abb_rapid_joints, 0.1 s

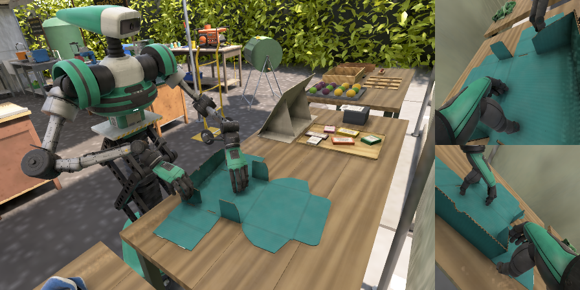R joints 15 46 -38 122 14 -60 39, 452 -144 57, 14 1 -99, 96 25 14, 55, tips 15 12 125, 21 82 126, 4 82 126, -13 83 121, -28 84 109. L joints 38 22 -43 82 44 -58 -11, 548 49 17, 0 0 -100, -71 70 0, 78, tips 13 -3 125, 21 -95 126, 3 -96 125, -12 -97 122, -27 -96 107. Torso joints 287. Base. Camera 1037 -611 618, -57 68 -46, 79 60 -9
T_ROB_R: MoveAbsJ [15.3,46.0,-38.2,121.9,14.2,-60.4,39.3], vmax, fine, tool0;
T_ROB_R: g_MoveTo 55.1;
T_ROB_R: Set_thumb [14.7,12.2,124.6];
T_ROB_R: Set_index [20.5,82.2,125.8];
T_ROB_R: Set_middle [3.6,82.3,125.7];
T_ROB_R: Set_ring [-12.7,82.5,121.3];
T_ROB_R: Set_little [-27.5,84.5,109.3];
T_ROB_L: MoveAbsJ [38.3,21.7,-43.2,81.7,44.2,-58.0,-11.1], vmax, fine, tool0;
T_ROB_L: g_MoveTo 77.9;
T_ROB_L: Set_thumb [12.6,-2.6,124.9];
T_ROB_L: Set_index [20.8,-95.3,126.0];
T_ROB_L: Set_middle [3.3,-95.6,124.9];
T_ROB_L: Set_ring [-12.4,-96.7,121.6];
T_ROB_L: Set_little [-27.4,-95.9,106.6];
Set_torso [287.5];
Set_base [0.0,0.0,0.0];

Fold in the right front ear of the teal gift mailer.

T_ROB_R: MoveAbsJ [14.9,41.5,-39.4,122.3,8.1,-65.1,43.4], vmax, fine, tool0;
T_ROB_R: g_MoveTo 41.1;
T_ROB_R: Set_thumb [15.7,26.2,122.6];
T_ROB_R: Set_index [20.5,76.2,124.8];
T_ROB_R: Set_middle [3.6,79.4,124.7];
T_ROB_R: Set_ring [-12.7,77.5,121.3];
T_ROB_R: Set_little [-27.6,79.5,109.3];
T_ROB_L: MoveAbsJ [37.4,21.8,-43.3,81.1,44.4,-56.9,-11.7], vmax, fine, tool0;
T_ROB_L: g_MoveTo 81.5;
T_ROB_L: Set_thumb [15.0,0.7,124.8];
T_ROB_L: Set_index [20.7,-94.9,126.0];
T_ROB_L: Set_middle [3.7,-95.3,125.3];
T_ROB_L: Set_ring [-12.5,-96.5,121.6];
T_ROB_L: Set_little [-27.8,-98.1,105.8];
Set_base [0.2,0.0,0.0];
